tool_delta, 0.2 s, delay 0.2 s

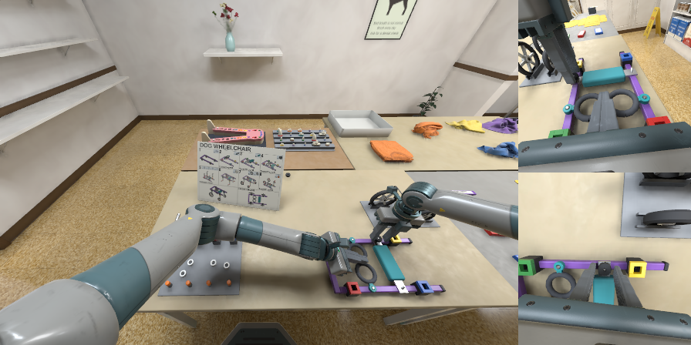R 484 666 332, 0 100 -1, 99 0 -11, 38. L 380 667 246, 87 49 1, 1 0 -100, 0. Base. Head 0 43. Camera 711, 0 68 73, 100 0 0

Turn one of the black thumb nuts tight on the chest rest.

R500499500500500380500 L494499503500498500500 B500500500
